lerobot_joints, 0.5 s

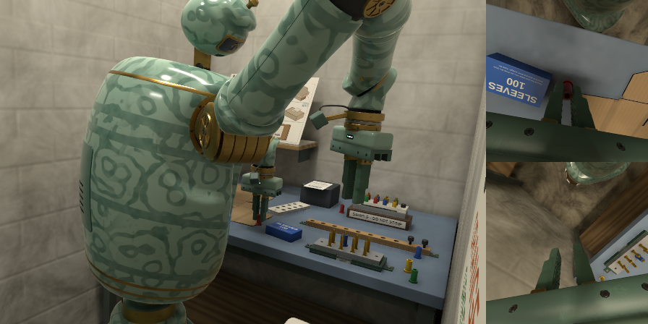R joints 10 128 14 142 147 -80 72, 313 -288 1030, -1 0 -100, -1 100 0, 19. L joints 119 30 -128 136 99 -70 159, 336 132 845, 1 0 -100, -59 81 0, 12. Torso joints 257. Base. Camera -148 -834 1203, 39 90 -18, 92 -39 7
{"right_j1.pos": 10.3, "right_j2.pos": 128.3, "right_j3.pos": 13.9, "right_j4.pos": 141.9, "right_j5.pos": 147.4, "right_j6.pos": -80.1, "right_j7.pos": 72.4, "right_grip.pos": 18, "left_j1.pos": 119.4, "left_j2.pos": 29.6, "left_j3.pos": -127.8, "left_j4.pos": 136.0, "left_j5.pos": 99.1, "left_j6.pos": -69.7, "left_j7.pos": 159.4, "left_grip.pos": 11, "t1.pos": 256.5, "forward.pos": 0.0, "left.pos": 0.0, "turn_left.pos": 0.0}

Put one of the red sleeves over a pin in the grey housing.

{"right_j1.pos": 10.1, "right_j2.pos": 128.3, "right_j3.pos": 13.9, "right_j4.pos": 141.7, "right_j5.pos": 147.3, "right_j6.pos": -80.2, "right_j7.pos": 72.3, "right_grip.pos": 18, "left_j1.pos": 128.4, "left_j2.pos": 25.7, "left_j3.pos": -121.0, "left_j4.pos": 130.6, "left_j5.pos": 117.8, "left_j6.pos": -72.0, "left_j7.pos": 152.4, "left_grip.pos": 0, "t1.pos": 256.6, "forward.pos": 0.0, "left.pos": -0.1, "turn_left.pos": 0.0}
